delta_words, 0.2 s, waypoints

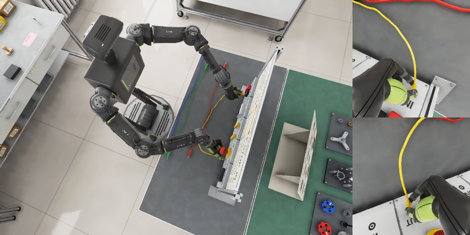R 166 1217 144, 54 39 -75, 25 78 58, 1, tips 12 36 125, 16 58 126, 7 45 65, -10 42 58, -21 41 53. L 313 1215 542, 88 46 15, 26 -71 65, 0, tips 13 -36 125, 15 -59 127, 7 -44 64, -10 -42 58, -21 -41 53. Base. Camera 1290, -7 95 30, 100 7 0

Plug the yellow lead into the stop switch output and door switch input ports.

R right 4 up 1 near 1 tipaway 0 close 1t502510497i501490497m500500500r500500500l500500500 L right 2 up 1 near 1 tipaway 0 close 1t502489497i501511497m500500500r500500500l501500500 B500500500
